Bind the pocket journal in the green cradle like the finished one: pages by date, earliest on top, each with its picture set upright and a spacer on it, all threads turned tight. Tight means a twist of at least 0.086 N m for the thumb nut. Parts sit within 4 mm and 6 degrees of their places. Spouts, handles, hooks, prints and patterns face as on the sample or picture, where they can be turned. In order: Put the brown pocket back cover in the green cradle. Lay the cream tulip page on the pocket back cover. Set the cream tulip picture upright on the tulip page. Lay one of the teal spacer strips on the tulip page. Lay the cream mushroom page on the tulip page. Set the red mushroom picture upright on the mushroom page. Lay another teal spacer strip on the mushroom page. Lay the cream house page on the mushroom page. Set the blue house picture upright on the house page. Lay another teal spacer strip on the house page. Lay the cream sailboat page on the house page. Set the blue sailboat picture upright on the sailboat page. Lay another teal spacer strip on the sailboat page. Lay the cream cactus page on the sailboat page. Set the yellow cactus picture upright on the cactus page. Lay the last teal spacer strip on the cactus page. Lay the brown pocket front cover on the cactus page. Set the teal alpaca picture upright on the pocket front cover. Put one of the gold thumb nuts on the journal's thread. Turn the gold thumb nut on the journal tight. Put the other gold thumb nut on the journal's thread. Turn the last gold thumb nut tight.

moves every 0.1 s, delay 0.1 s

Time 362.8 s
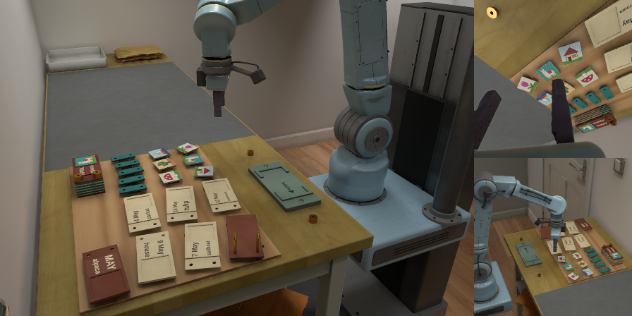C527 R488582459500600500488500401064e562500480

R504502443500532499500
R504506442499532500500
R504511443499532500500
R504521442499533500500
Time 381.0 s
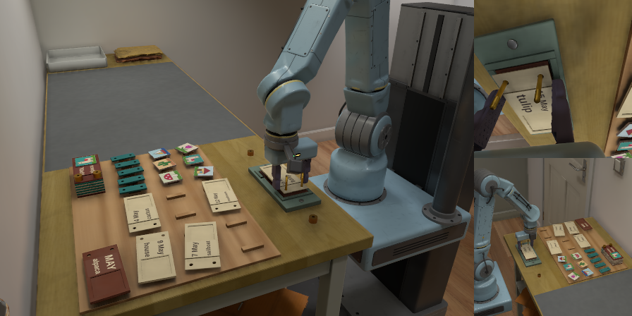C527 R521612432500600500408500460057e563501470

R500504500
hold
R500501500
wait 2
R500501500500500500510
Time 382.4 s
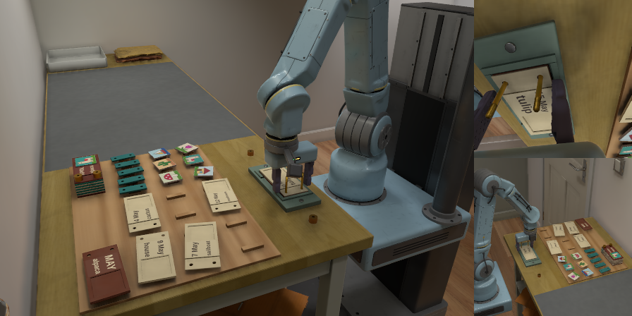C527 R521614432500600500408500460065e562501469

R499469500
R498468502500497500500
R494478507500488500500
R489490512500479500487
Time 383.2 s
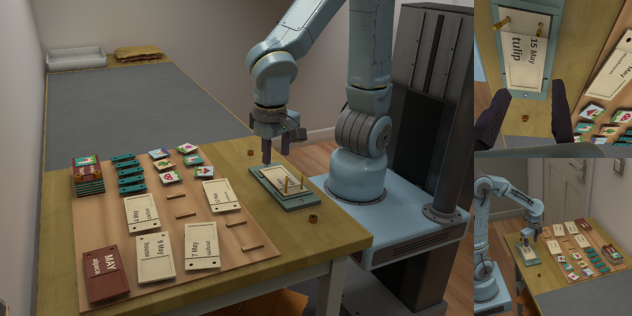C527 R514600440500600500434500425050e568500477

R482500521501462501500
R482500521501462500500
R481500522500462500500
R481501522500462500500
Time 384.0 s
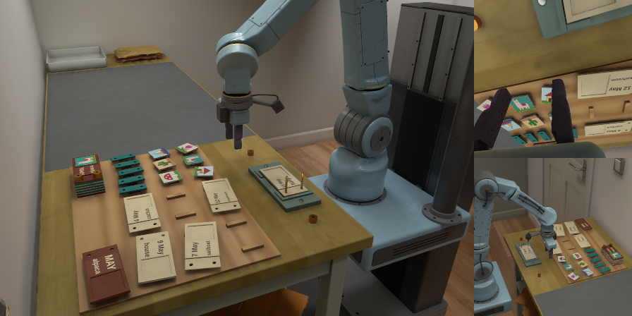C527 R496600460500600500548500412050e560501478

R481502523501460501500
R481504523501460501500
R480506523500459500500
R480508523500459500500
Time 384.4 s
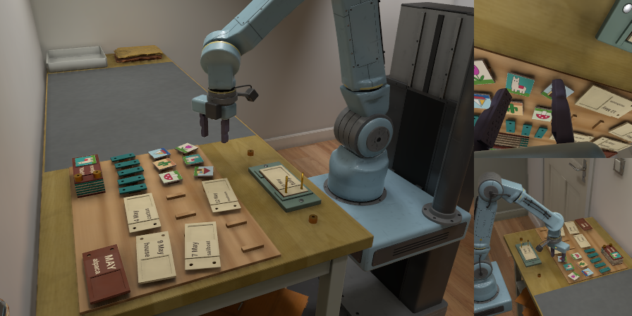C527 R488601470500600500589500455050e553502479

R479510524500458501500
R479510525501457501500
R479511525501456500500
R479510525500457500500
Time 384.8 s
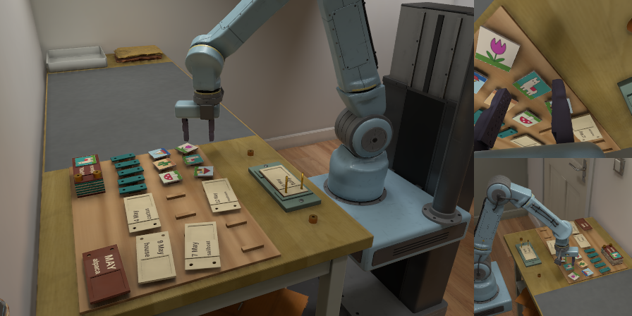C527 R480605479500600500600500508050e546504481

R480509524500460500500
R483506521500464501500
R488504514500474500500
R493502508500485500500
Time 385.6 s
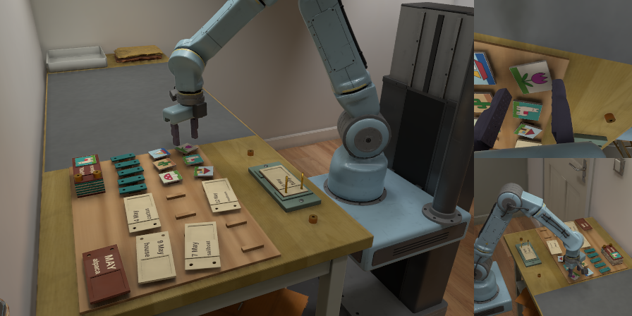C527 R469609491500600500567500574050e535509488

R500504499
R500508499
R500510499
R500510499
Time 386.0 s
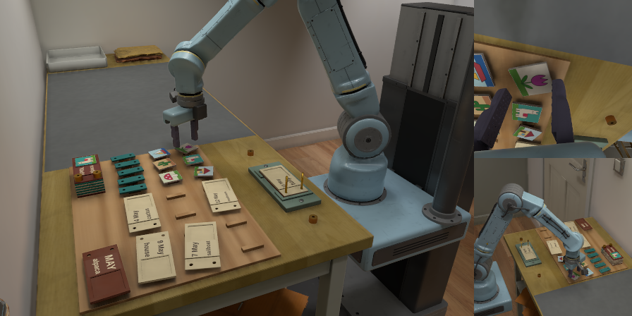C527 R469611491500600500567500574050e533509488

R500507500
R500504500500500501490
hold
hold
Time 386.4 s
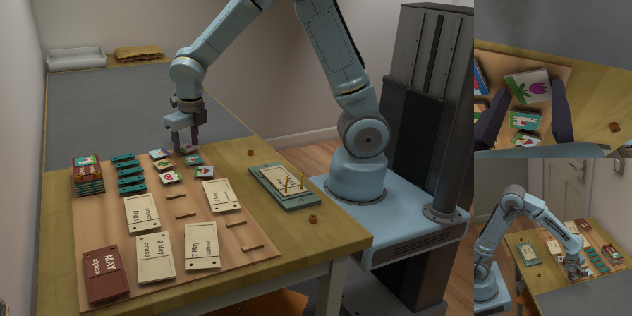C527 R469614491500600499567500574050e532510488

hold
R500499500
R500494500500501500497
R500487500500502500497
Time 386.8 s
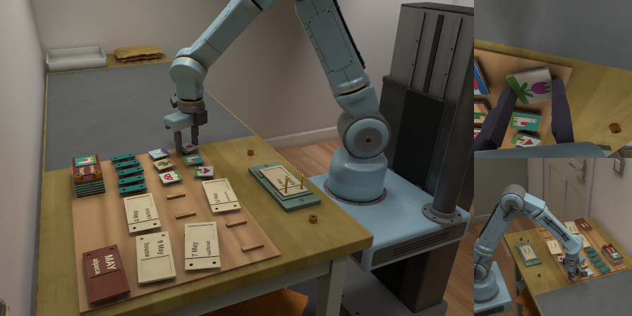C527 R469614490500600499567501574043e532510488

R503481497500507500497
R507479493500515500500
R513485488500527500500
R517495485500537499500
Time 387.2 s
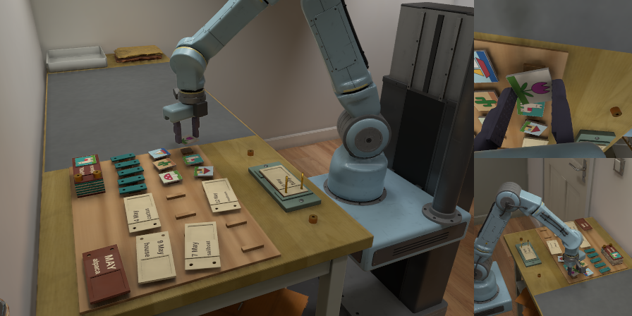C527 R471607489499600500576501565043e538507487

R519500482500542499500
R520500481500544500500
R520500481500545500500
R519500482499544500500
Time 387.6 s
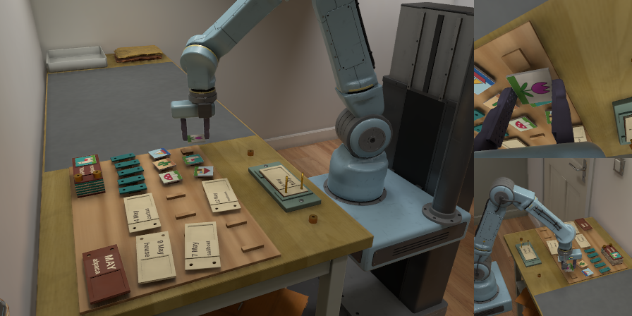C527 R479605482500600500599500511043e544505482

R519500483499543500500
R519500483500543500500
R519501482500543499500
R519500482500542500500
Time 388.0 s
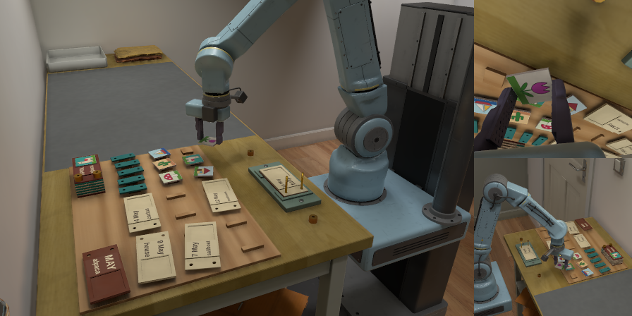C527 R487605474500600500586500448043e551503479

R519500483500541500500
R518501483499541500500
R518502483499541499500
R518502483500541499500
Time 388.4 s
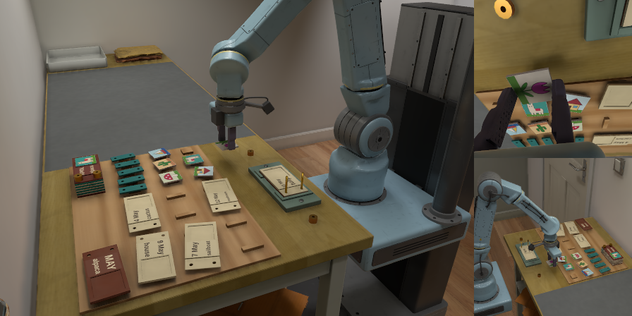C527 R496606466500600500532500405043e558501478

R518503483500540500500
R517504484499539500500
R517504484499539500500
R517504484500540499500
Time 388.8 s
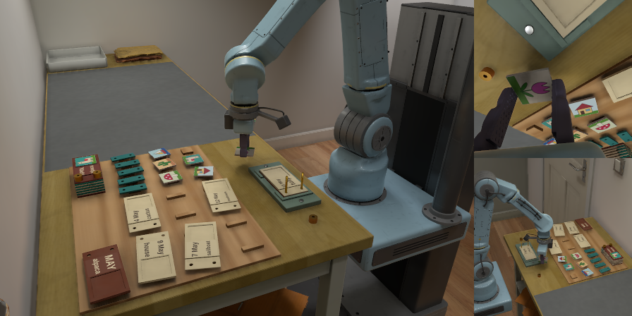C527 R504607459500600500473500404043e563500477

R517504484500539499500
R518504483499539500500
R517503485499536500500
R514502487500532499500
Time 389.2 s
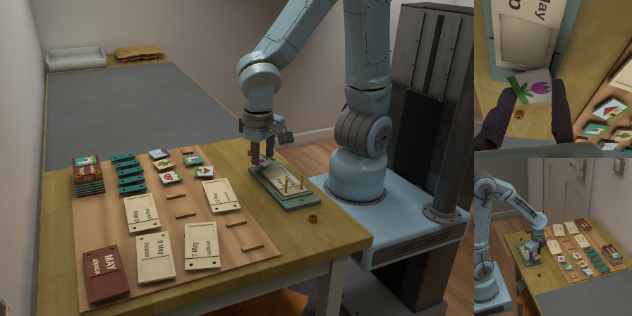C527 R512609452499600500425499434043e565500477

R510501490500524499500
R506501494500514500500
R503501498499507500500
R501500499499503500500
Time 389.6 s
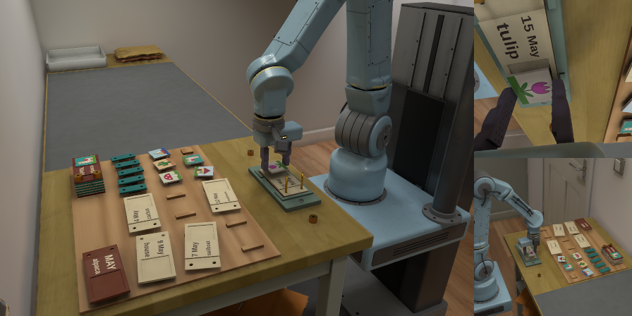C527 R516609449500600500409500458043e566500477

R500500500500501500500
R500500500
R500500500500500500500
hold
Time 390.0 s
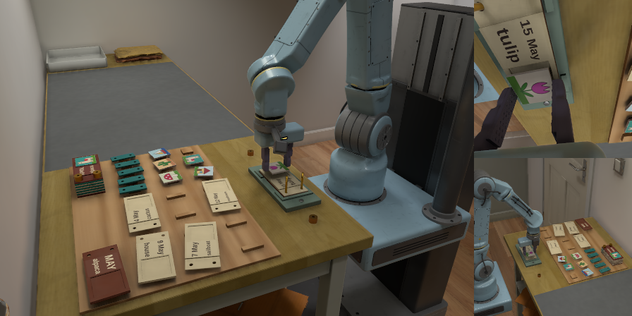C527 R516609448500600500408500461043e566500477

hold
R500501500
R500502500
R500503501
R500504501500501500500
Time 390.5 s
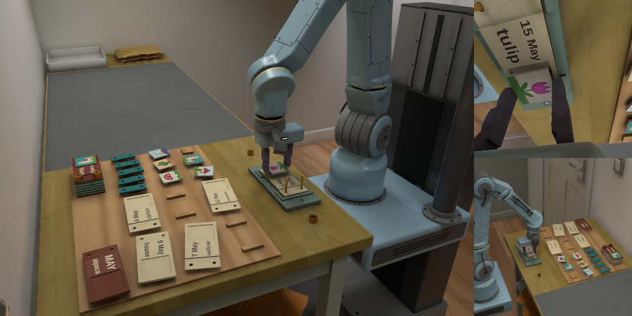C527 R516610448500600500408500461043e566500477

R500504501
R500504500
R500505500
R500505499
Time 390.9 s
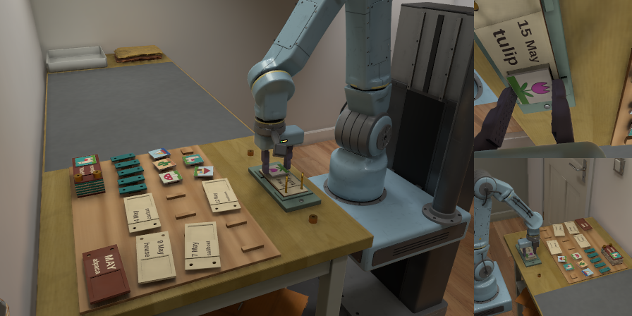C527 R516611449500600500408500462043e565500476

R500505500
R500505500
R500500500
hold
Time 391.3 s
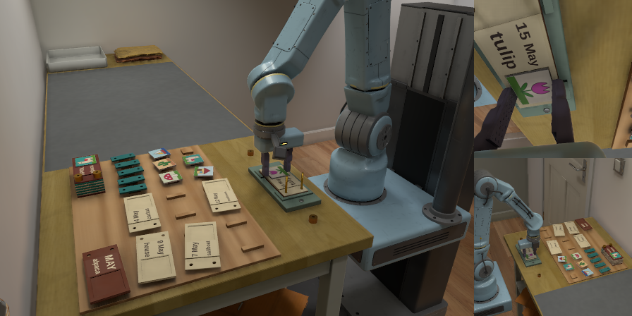C527 R516613449501600500408501462043e564500475

hold
hold
R500500500
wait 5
R500500500500500500506
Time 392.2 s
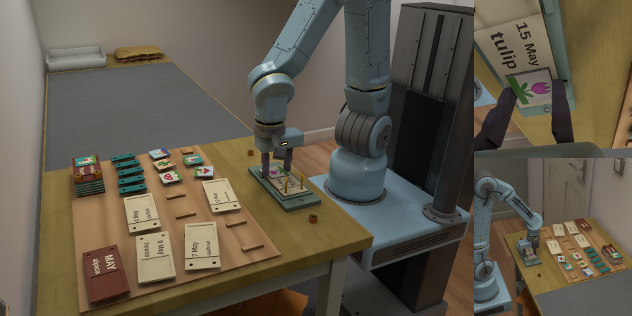C527 R516613449500600500408500462043e564500475

hold
hold
hold
R500497500
R499490500
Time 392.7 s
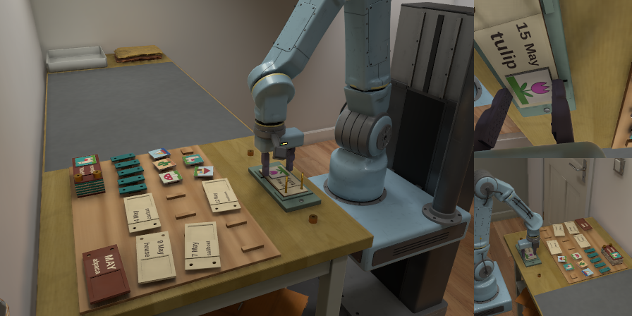C527 R516613449500600500408500462049e564500475

R495484499500500500515
R486479497
R473481495
R458490493
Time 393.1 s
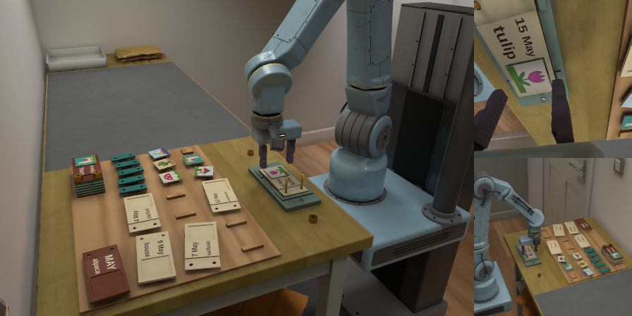C527 R512605448500600500408500462064e565500477

R446498490
R441500489
R439500489500501501500
R438500489
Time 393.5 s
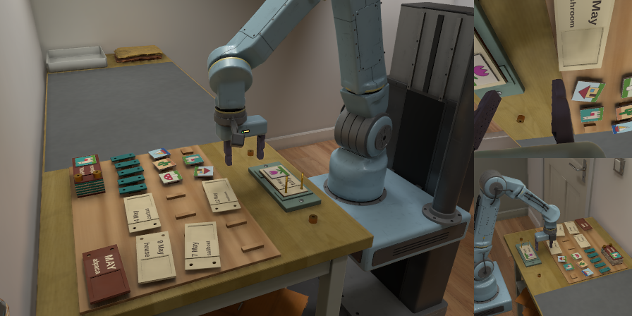C527 R492604444501600500408500462064e553503468

R439501489
R438503489
R438506489500501500500
R438509489
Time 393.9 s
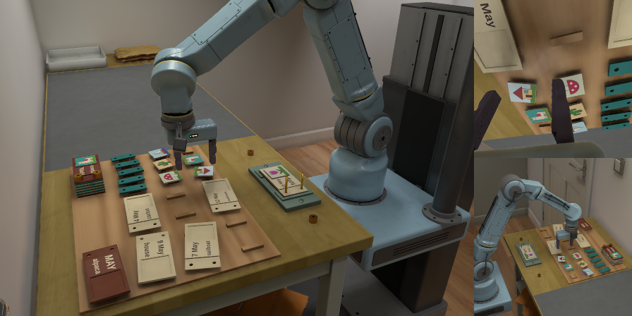C527 R462605438500600500407500463064e529516457

R442510490
R452509491500500501500
R465506493
R478504495
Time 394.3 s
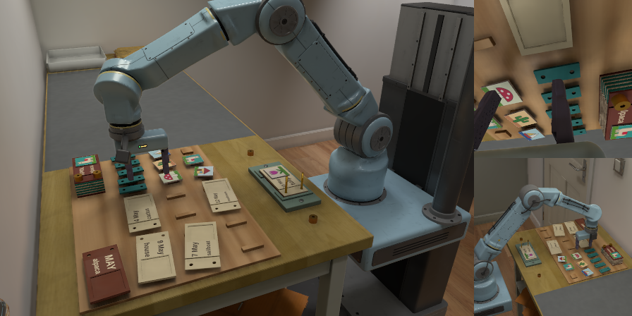C527 R441608434501600500407501464064e515527453

R488502498
R495501499
hold
hold
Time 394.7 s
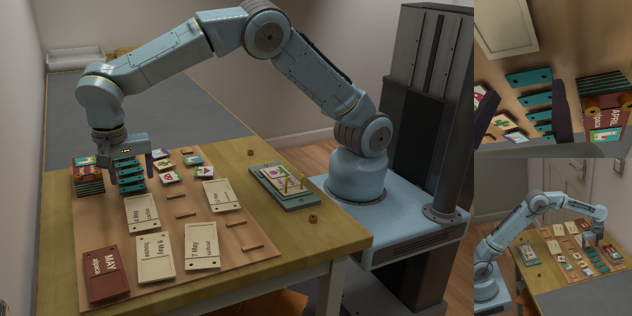C527 R435609433500600500407500464064e510533452

hold
R500504499
R500508499
R501511499
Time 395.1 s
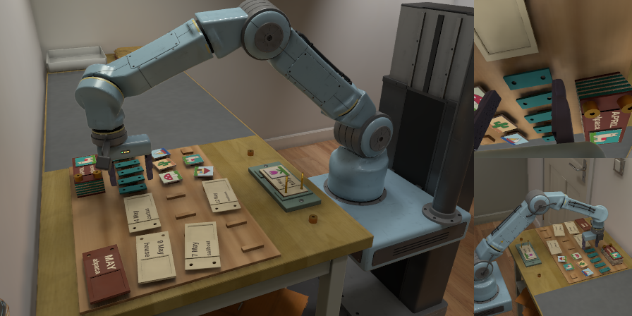C527 R435610433500600500407500464064e510533452

R500510500
R500507500
R500504500500499500491
hold
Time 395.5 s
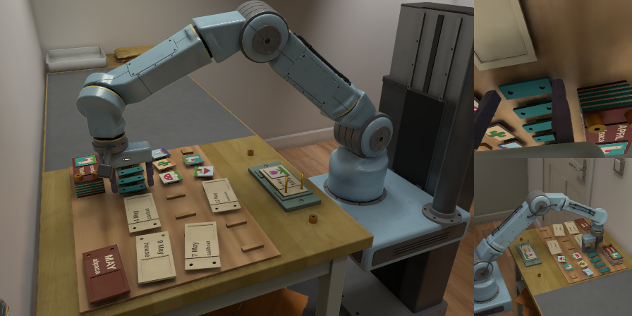C527 R435614433500600500407500463064e509534452

R500501500500500500500
hold
R500499500500500500496
R501493500
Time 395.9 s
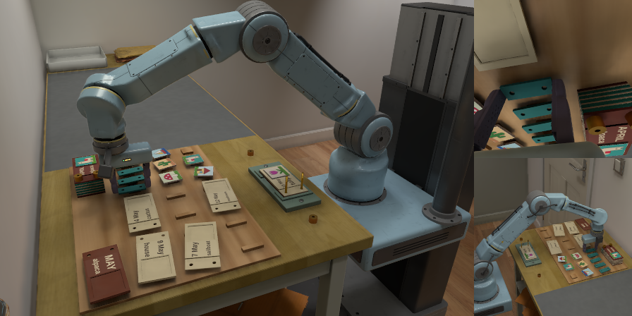C527 R435614433500600500407500463058e509534452

R503485500
R511472500
R523464499
R540470499
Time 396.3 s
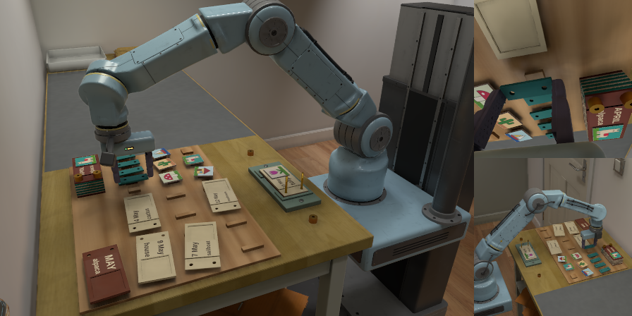C527 R440603432500600500407499463058e516527453

R553483499
R561492498
R563498498
R565501497500499499500
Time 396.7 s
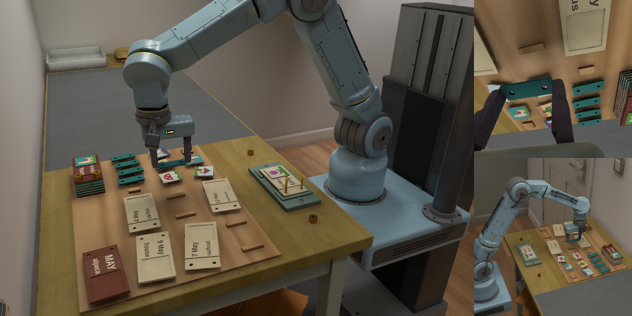C527 R461599432499600500407499463058e530516456

R566501497
R566501497
R564501498
R564501498
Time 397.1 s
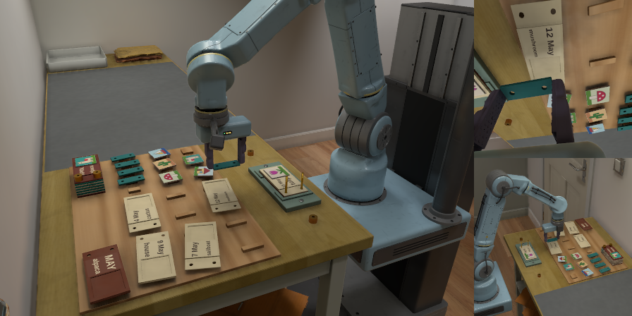C527 R493599431499600500408499462058e554504464

R563502497
R555502497500499499500
R543502498
R529501499
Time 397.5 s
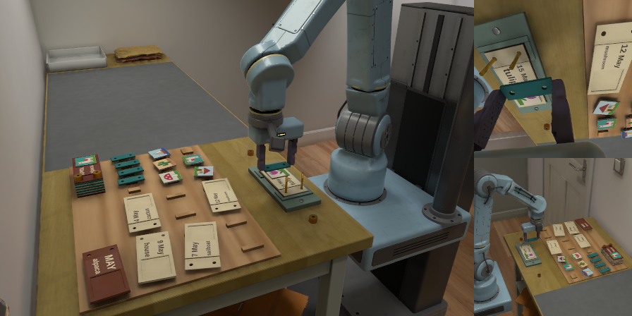C527 R515600431500600500408500461058e565501472

R516500499
R508500500
R503500500
hold
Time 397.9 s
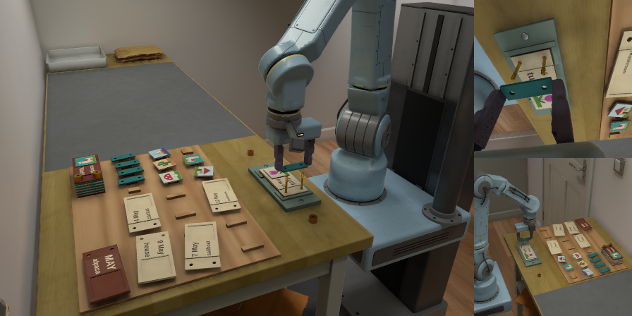C527 R521600431500600500408500461058e569500476

hold
R500500500
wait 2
R500501499
R501502498
R501502497
R501502497
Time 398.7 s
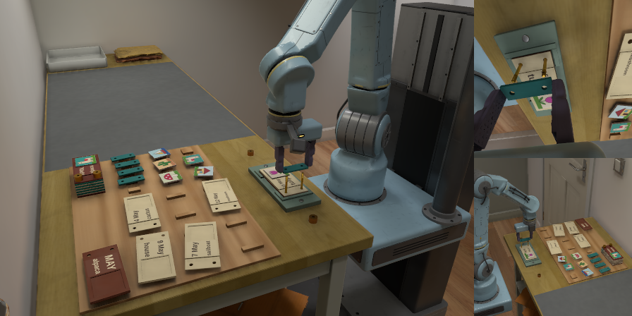C527 R522600430500600500408500461058e569500475

R501503497
R501503498
R501503498
R501504499
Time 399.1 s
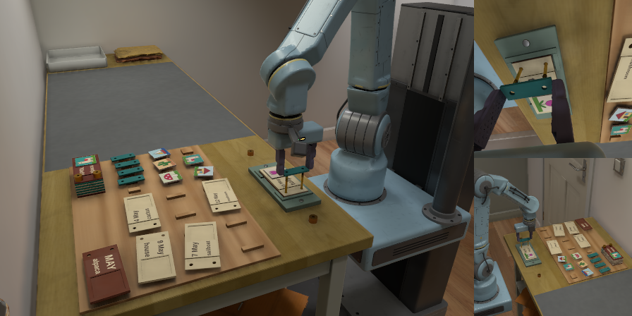C527 R522602429500600500408500461058e568500474

R500504500
R500502500
R500501500
R500501500
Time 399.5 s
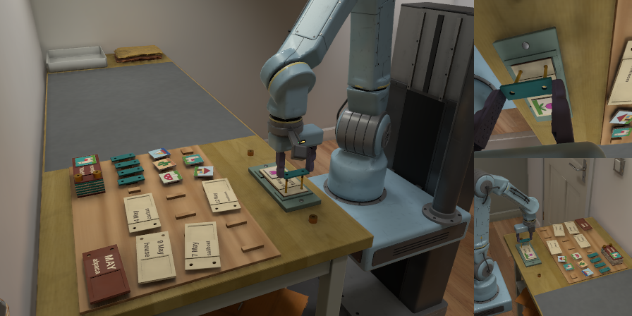C527 R522603429500600500408500461058e568500473

R500503500
R500504500
R500505500
R500505500
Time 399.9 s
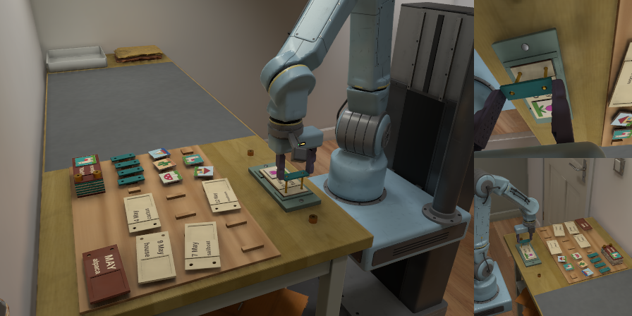C527 R522604429500600500408500461058e567500472

R500504500
R500503500
R500502500
R500502500
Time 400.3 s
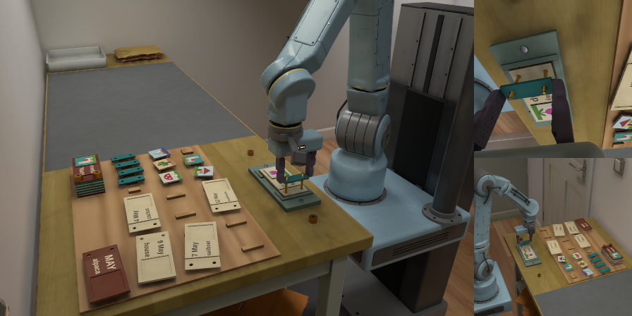C527 R522606429500600500408500461058e567500472

R500502500
R500504500
R500505500
R500505500
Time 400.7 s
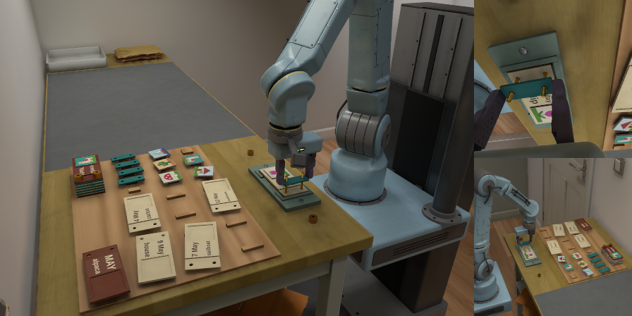C527 R522607429500600500408500461058e566501471

R500505500
R500505500
R500505500
R500505500
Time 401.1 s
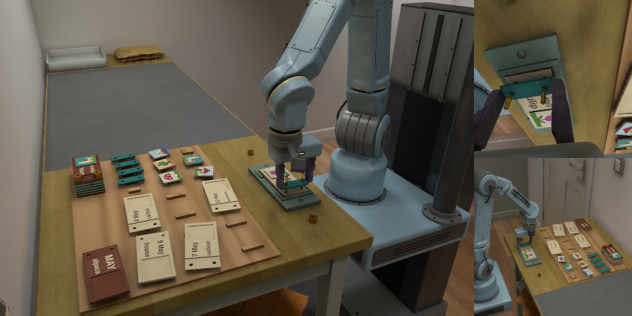C527 R522609429500600500408500461058e565501470

R500505500
R500505500
R500505500
R500505500
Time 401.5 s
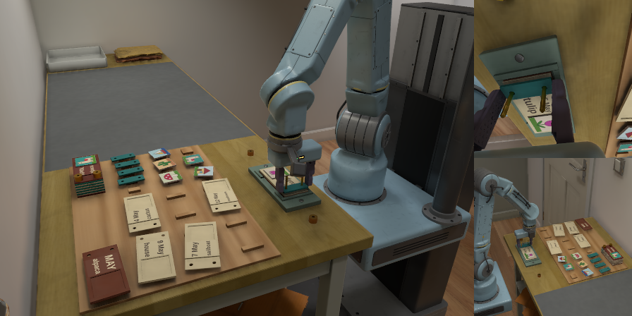C527 R522611429500600500408500461058e564501468

R500503500
hold
R500501500
hold
R500500500
R500500500500500501510
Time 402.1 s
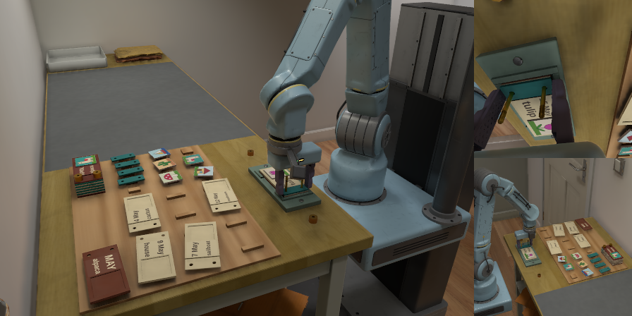C527 R522613429500600500408500461058e563502467

R500500500500500500507
R500500500500500500500
hold
R500497500
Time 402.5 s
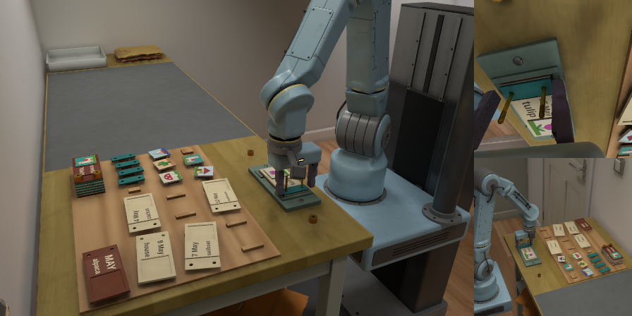C527 R522613429500600500408500461065e563502467

R499491499
R499481499
R499471500
R495471500
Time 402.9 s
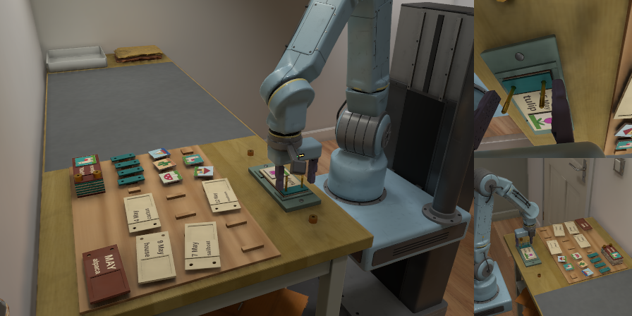C527 R522607429500600500408500461065e567500472

R489481498500501500500
R477492494500503500500
R462498491500504500500
R450502488500505500500
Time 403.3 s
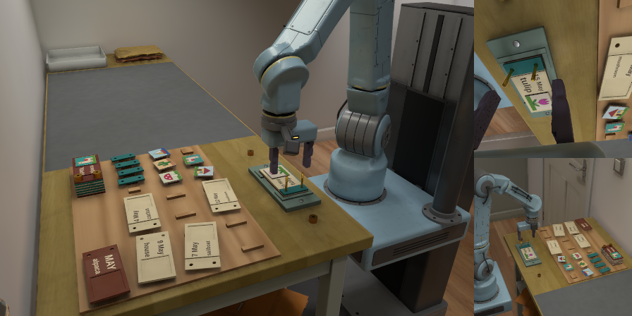C527 R517600427500600500407500463065e566500472

R445505487500505500500
R447511487500505500500
R455520490500505500500
R469522493
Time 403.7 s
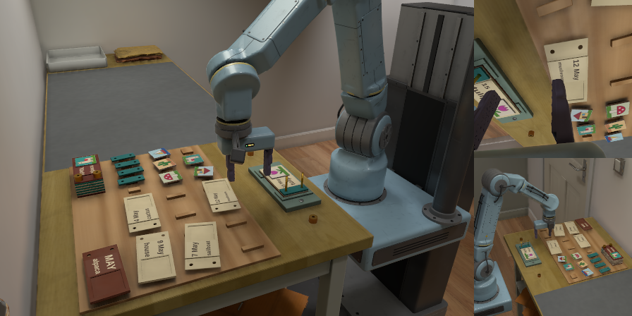C527 R494602422500600500405500470065e552506459

R482516496500502501500
R491508497
R496503498
R498501499
